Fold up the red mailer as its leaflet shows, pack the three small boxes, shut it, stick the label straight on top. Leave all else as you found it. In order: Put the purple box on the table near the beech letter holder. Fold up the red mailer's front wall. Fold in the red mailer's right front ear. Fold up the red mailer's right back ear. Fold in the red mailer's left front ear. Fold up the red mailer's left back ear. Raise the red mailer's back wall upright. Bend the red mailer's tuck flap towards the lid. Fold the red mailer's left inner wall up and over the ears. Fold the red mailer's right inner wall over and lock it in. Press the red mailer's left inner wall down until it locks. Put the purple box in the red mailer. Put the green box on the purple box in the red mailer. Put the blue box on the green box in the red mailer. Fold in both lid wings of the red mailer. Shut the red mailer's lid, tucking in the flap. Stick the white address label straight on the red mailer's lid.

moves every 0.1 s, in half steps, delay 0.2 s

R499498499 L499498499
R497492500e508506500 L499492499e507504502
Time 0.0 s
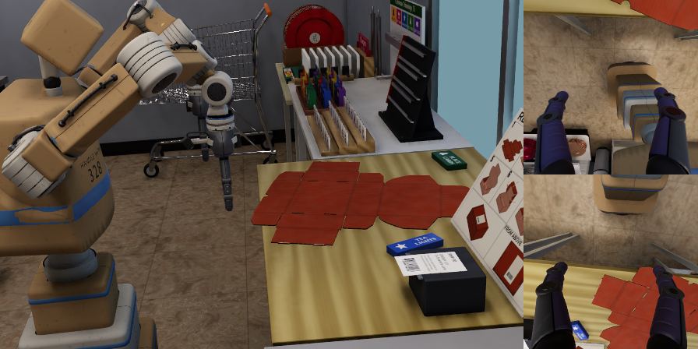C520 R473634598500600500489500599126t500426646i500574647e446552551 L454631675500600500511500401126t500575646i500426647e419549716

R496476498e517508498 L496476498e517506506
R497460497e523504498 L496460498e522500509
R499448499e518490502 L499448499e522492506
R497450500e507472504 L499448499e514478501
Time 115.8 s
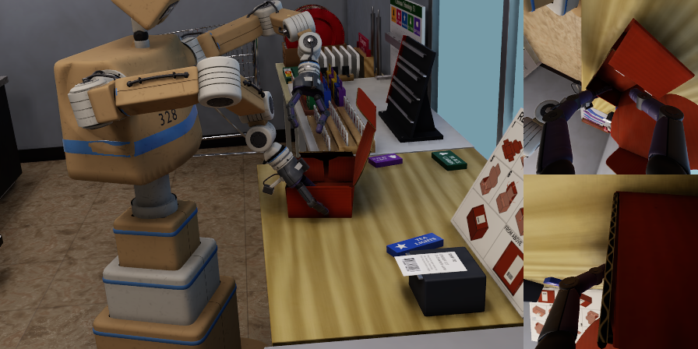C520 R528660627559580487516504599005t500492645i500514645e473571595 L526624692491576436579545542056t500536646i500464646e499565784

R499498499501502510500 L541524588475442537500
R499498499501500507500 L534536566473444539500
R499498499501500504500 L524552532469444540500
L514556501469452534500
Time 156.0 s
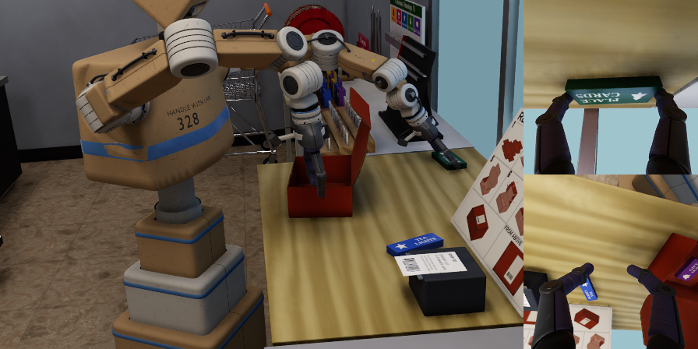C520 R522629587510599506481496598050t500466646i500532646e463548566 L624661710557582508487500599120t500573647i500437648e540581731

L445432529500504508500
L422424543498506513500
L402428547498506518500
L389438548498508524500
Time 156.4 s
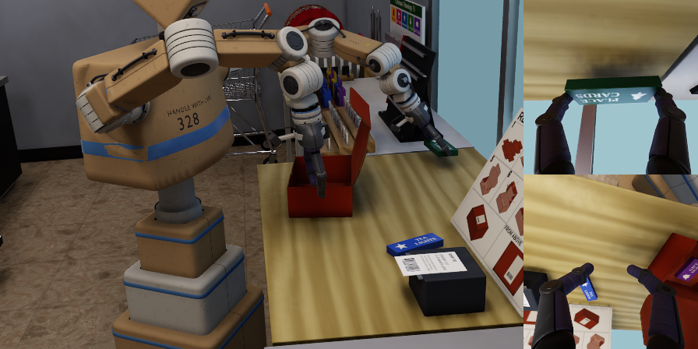C520 R522629587509599506481496598050t500466646i500532646e463548566 L614649715553585506489500599120t500573647i500437648e538571745

L382452544499508528500
L377464538500510533500
L371470532499510534500e464464547
L369472526499510534500e460456542
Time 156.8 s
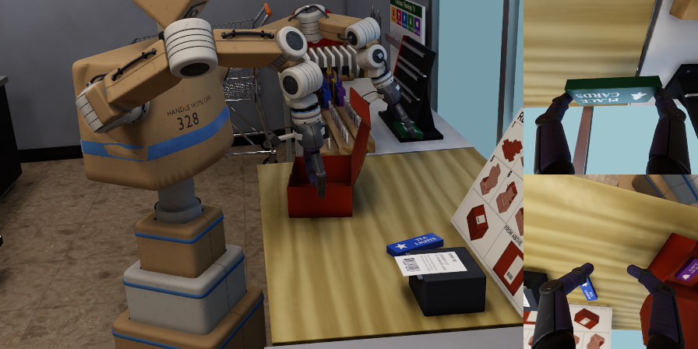C520 R522629587509599506481496598050t500466646i500532646e463548566 L591639724538593502496500600120t500573647i500437648e530565763

L368476514500510533500e465458530
L367480495502510528500e474464516
L374484470502510523500e486470499
L384486446501508516500e499472482
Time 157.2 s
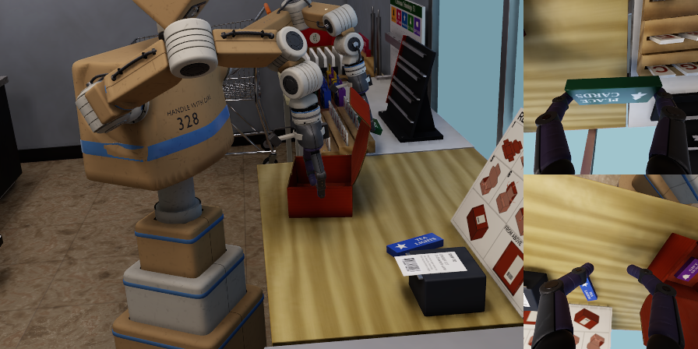C520 R522629587509599506481496598050t500466646i500532646e463548566 L564635727518598499503500600120t500573647i500437648e522557771

L407492420500508506500e516468455
L427494396499508496500e528460422
L441500378499506487500e535456388
L448500368498506483500e532456361
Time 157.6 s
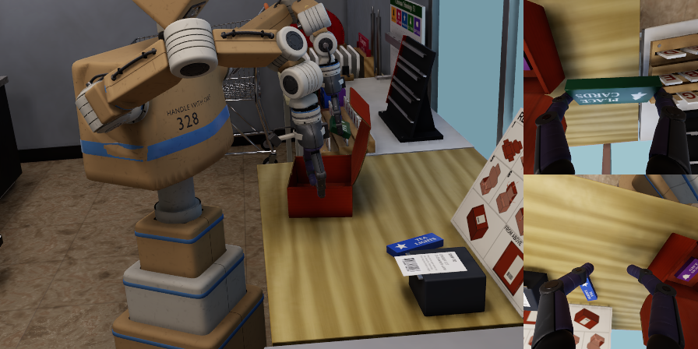C520 R522629587510599506481496598050t500466646i500532646e464548567 L545633712516599499509500600120t500573647i500437648e524550763

L451504365497504476500e523460339
L454508368494504470500e501466319
L455514367493502463500e468466292
L459514368493502460500e435478290
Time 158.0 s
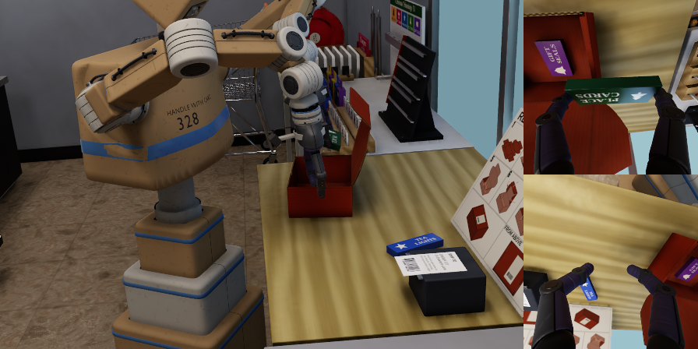C520 R522629587509599506481496598050t500466646i500532646e464548567 L536635686533595497512499599120t500573647i500437648e528540730

L466514387493502466500e416492322
L473510416494502473500e423502370
L485504451495500483500e452506428
L494502481
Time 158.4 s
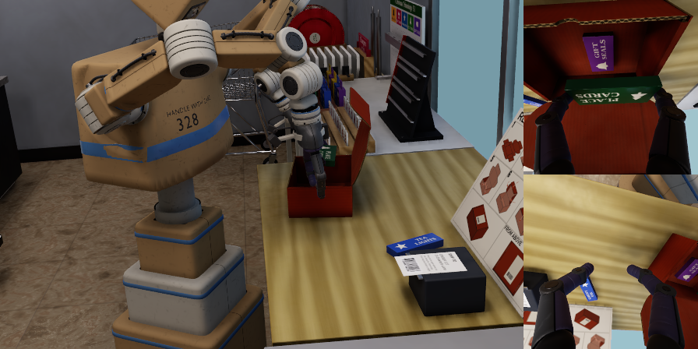C520 R522629586510599506481496598050t500466646i500532646e464548567 L530637662554584494512499599120t500573647i500437648e512537693

hold
hold
L497498503500502500500
L496506501
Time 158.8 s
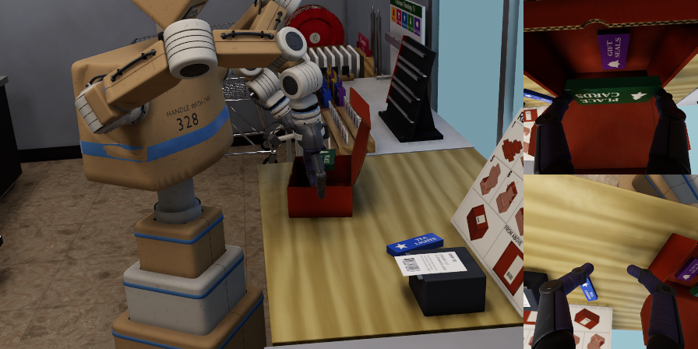C520 R522629587510599506481496598050t500466646i500532646e464548567 L529638660557582493512500599120t500573647i500437648e509538689

L497520500i500523502
L500542500
L499564499e535576470
L497572500e538588470
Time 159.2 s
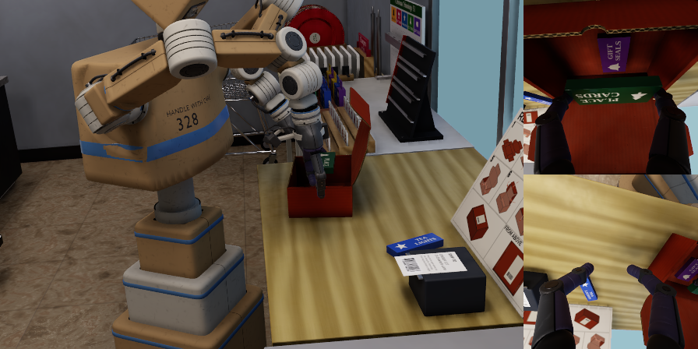C520 R522629587510599506481496598050t500466646i500532646e463548567 L529643659557582493513500599119t500573647i500437648e510542686

L499564501500498500500e528578477
L499544501e517554486
L496524501
L497510503
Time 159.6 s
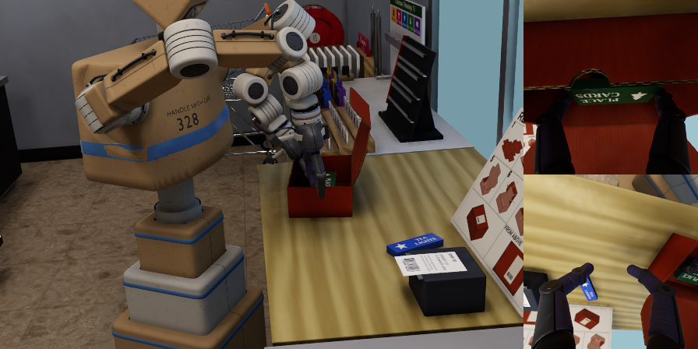C520 R522629587510599506481496598050t500466646i500532646e463548567 L529656659557582494512499599119t500573647i500437648e516557681

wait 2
Lt500490503i500517502
Lt500497501i500506501
Lt500501500i500499500
Lt500503499i500497500
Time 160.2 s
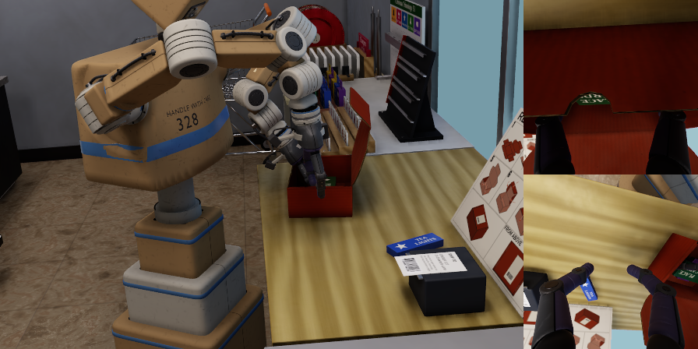C520 R522629587510599506481496598050t500466646i500532646e463548567 L529657659557582494512499599124t500575646i500435647e516559680

Lt500504498i500495501
Lt500507496i500488498
hold
Lt500500499
Lt500497502
Lt500497502
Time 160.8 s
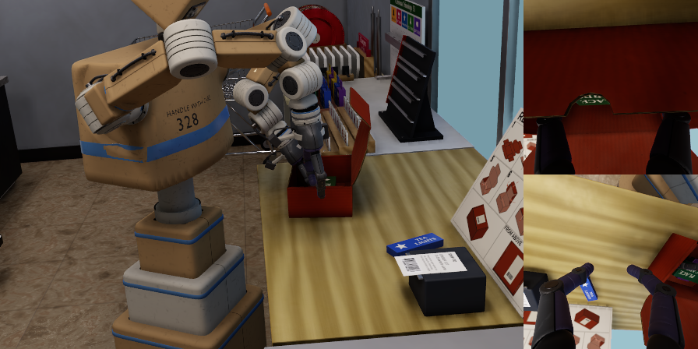C520 R522629587510599506481496598050t500466646i500532646e463548567 L529657659557582493512499599126t500582642i500424646e516559680

hold
Lt500499500
hold
hold
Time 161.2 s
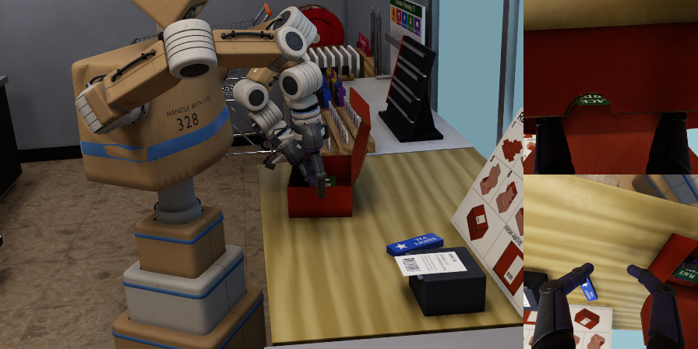C520 R522629587510599506481496598050t500466646i500532646e463548567 L529657659557582493512500599126t500578644i500423645e516559680

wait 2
L500496503
L499480501
L497458503e491456514
L498428504499502501500e481424529
L498408513501506504500
L497408532504518516500
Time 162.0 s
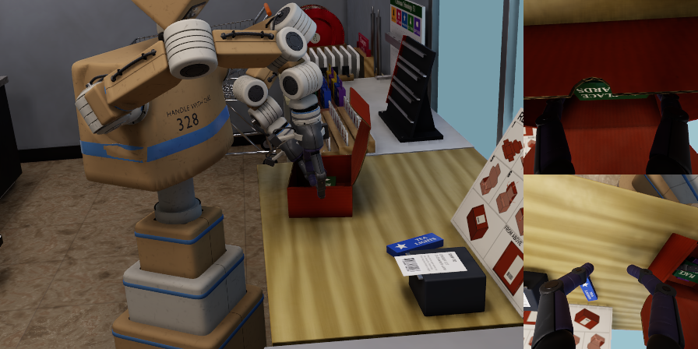C520 R522629587510599506481496598050t500466646i500532646e463548567 L529652659557582493512500599126t500578644i500423645e514550683

L497418558505530528500
L496432581506542541500
L494444590507550548500
L493460578506546541500
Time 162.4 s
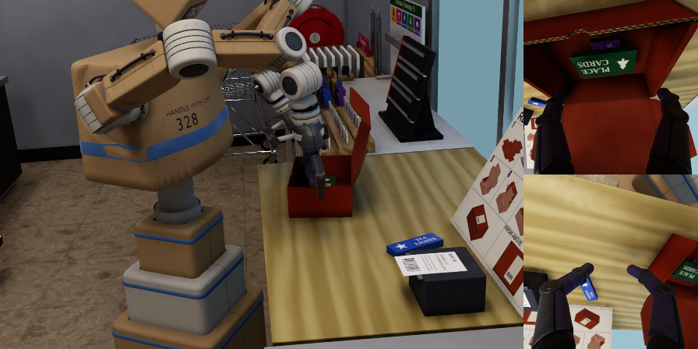C520 R522629587510599506481496598050t500466646i500532646e464548567 L528634667544589487527500596126t500578644i500423645e522536715

L494474555503532530500
L495486524502516514500
L497494506
hold
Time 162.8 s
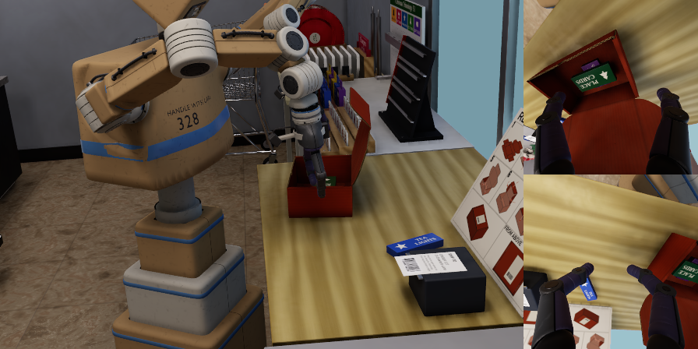C520 R522629587510599506481496598050t500466646i500532646e463548566 L527627681515597481552508585126t500578644i500423645e525540744

hold
hold
hold
L497498503
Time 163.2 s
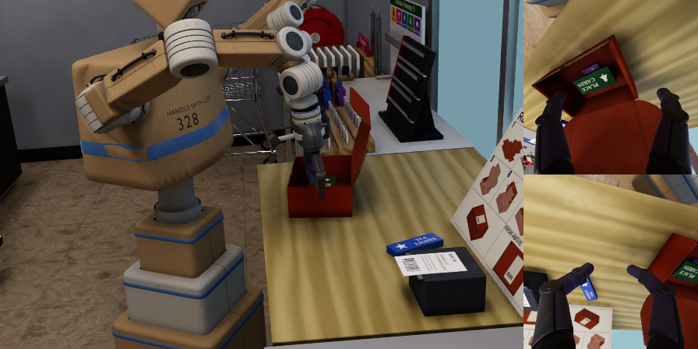C520 R522629587510599506481496598050t500466646i500532646e464548567 L527627681514597482553508585126t500578644i500423645e525540744

hold
hold
hold
B499499504
B494498517
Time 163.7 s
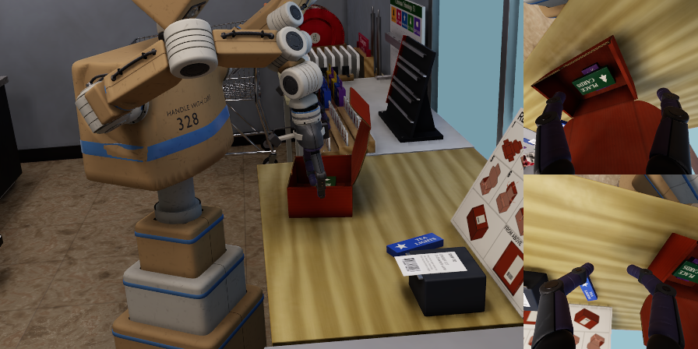C520 R522629587510599506481496598050t500466646i500532646e464548567 L527627681514597482553508585126t500578644i500423645e525540744

L497498500 B488496534
L496498501500500500500 B482493551
L494496503 B479491561
B476490568
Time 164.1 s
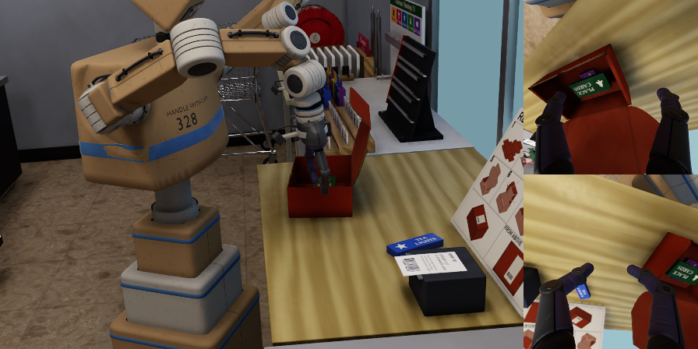C520 R524629595509599507473496596050t500466646i500532646e467548570 L521627690516597483545508589126t500578644i500423645e514540752

B476491567
B478492562
B483494549
B488495534
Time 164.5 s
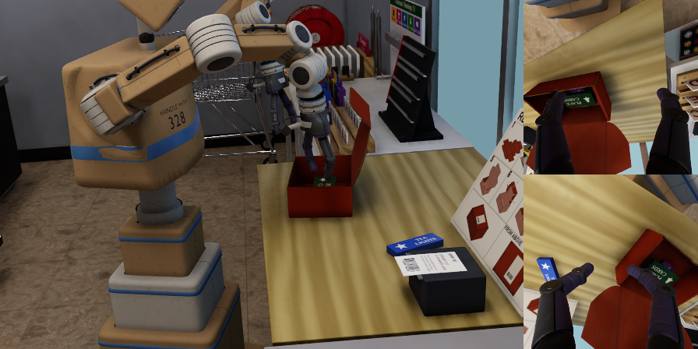C520 R526629614508599508455496589050t500466646i500532646e475548579 L505627706519597486528508596126t500578644i500423645e487540766

L500498497 B495498516
hold
hold
hold
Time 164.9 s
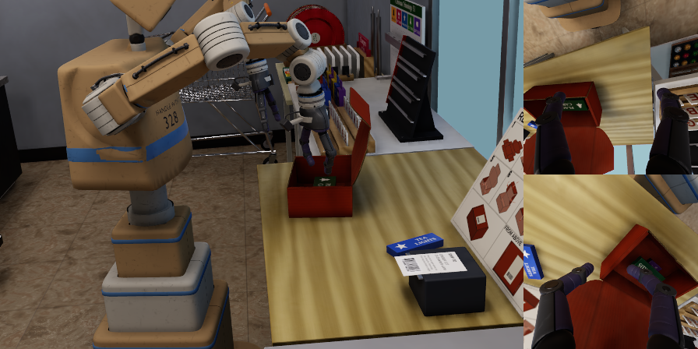C520 R526629620507599509450496586050t500466646i500532646e478548582 L500627711519597488522508597126t500578644i500423645e478540770

hold
R506500483502502496500t500494500i500507500
R522508465505502490500t500490500i500511500
R542516439508504482500
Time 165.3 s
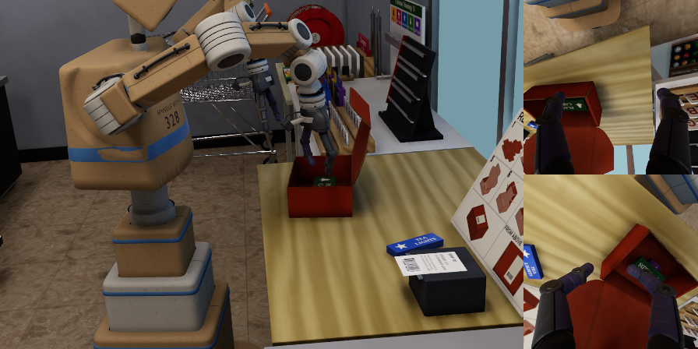C520 R527629619508599509450496587052t500465646i500534646e478549581 L499627711519597488522508597126t500578644i500423645e478540770

R558520419511506473500
R570520408512506469500i500502500
R575520411512506469500
R585516418512506469500
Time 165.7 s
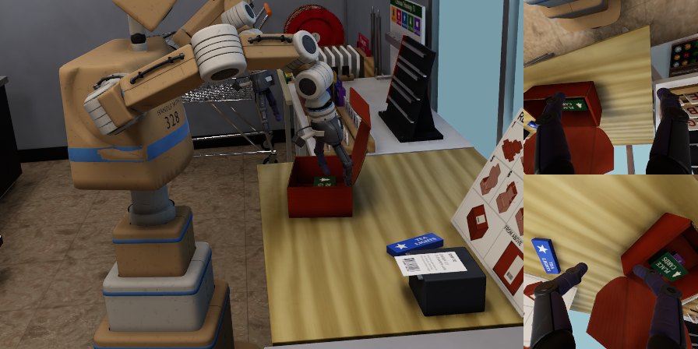C520 R539634605524596515453498588070t500456646i500543646e475554567 L500627711519597488522508597126t500578644i500423645e478540770

R592514423512508469500
R596514424512508469500
R589520425512506469500
R563536433509504475500
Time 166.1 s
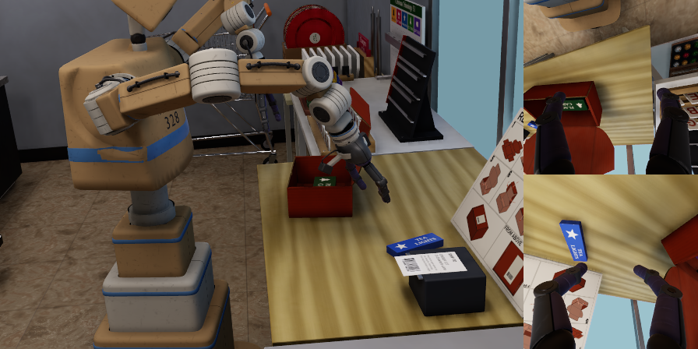C520 R558637588543587522457499590070t500456646i500543646e474564559 L500627711519597488522508597126t500578644i500423645e478540770

R535550440505504482500
R510550455
R495540472
R493522487
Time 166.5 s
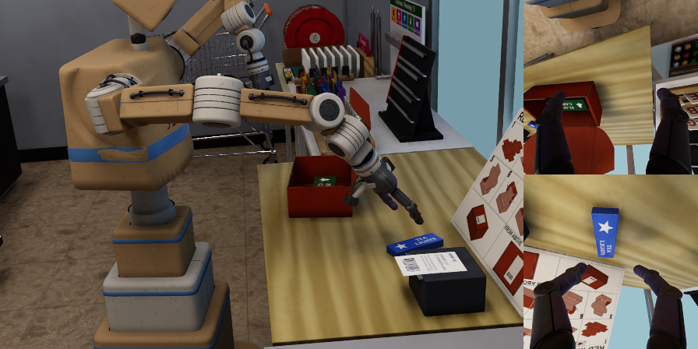C520 R568647576554580525459500591070t500456646i500543646e475574556 L500627711519597488522508597126t500578644i500423645e478540770

R496506498
hold
hold
hold
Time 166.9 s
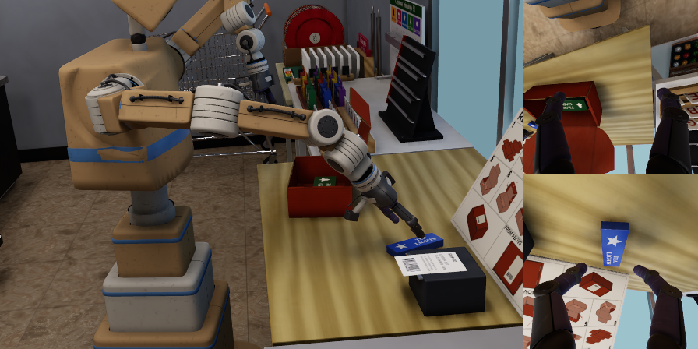C520 R567650574555580524459500591070t500456646i500543646e474577555 L500627711519597488522508597126t500578644i500423645e478540770

hold
R497494503
R498494504
hold
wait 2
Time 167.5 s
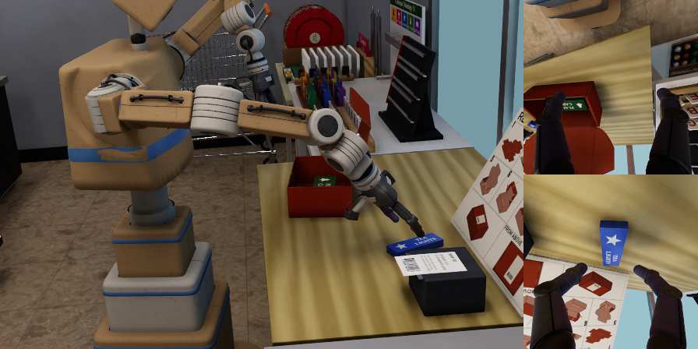C520 R568650574555580524459500591070t500456646i500543646e474576555 L500627711519597488522508597126t500578644i500423645e478540770

R501504504t500505500i500495500
R507512507
R512526513t500505500i500495500
R518534516t500508499i500489499
R516540515t500501500i500499500
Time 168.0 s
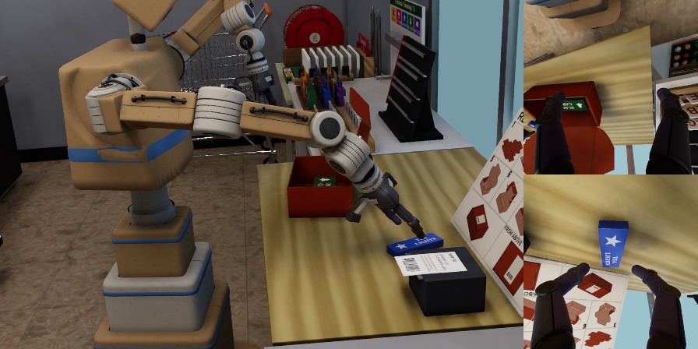C520 R569653575555580524459500591061t500461646i500539646e476579558 L500627711519597488522508597126t500578644i500423645e478540770

R510538510i500501500
R503528506
R499516501501500499500
hold
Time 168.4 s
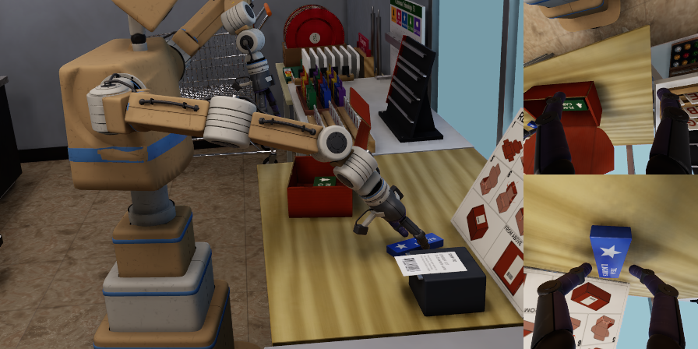C520 R572661578554580524459500591058t500462646i500537646e479585564 L500627711519597488522508597126t500578644i500423645e478540770

R496500501
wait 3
Rt500506500i500494500
Rt500512500i500488500
Rt500512500i500488500
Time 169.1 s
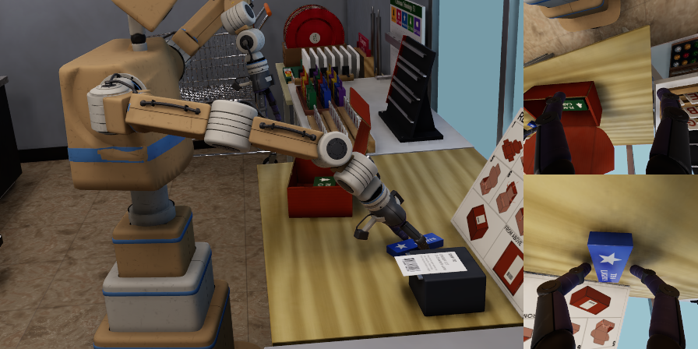C520 R572662578555580525459500591058t500462646i500537646e479586564 L500627711519597488522508597126t500578644i500423645e478540770

Rt500512500i500488500
Rt500502500i500498500
Rt500505498i500491497
Rt500510496i500483494
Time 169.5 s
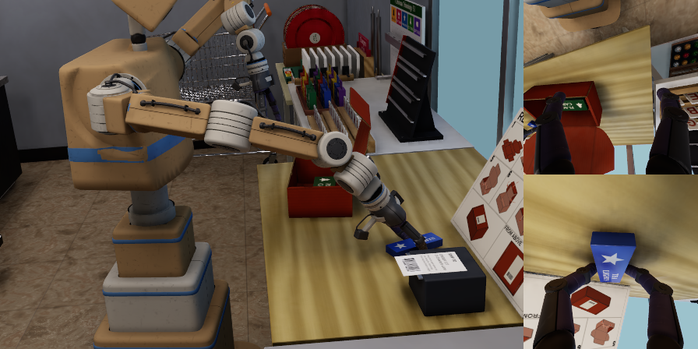C520 R572662578555580525459500591037t500474647i500528647e479586564 L500627711519597488522508597126t500578644i500423645e478540770

Rt500513496i500481494
Rt500514496i500481494
hold
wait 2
R496486501
